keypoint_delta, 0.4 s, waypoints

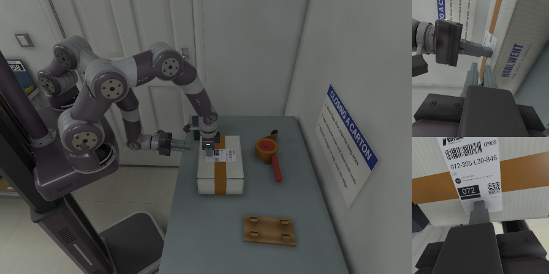R -13 751 749, 0 100 8, -4 8 -100, 0. L -101 720 761, 99 16 -3, -16 99 0, 13. Base. Camera 868, -2 66 75, 100 4 0

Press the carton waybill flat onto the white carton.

R501499500 L500500500 B500500500
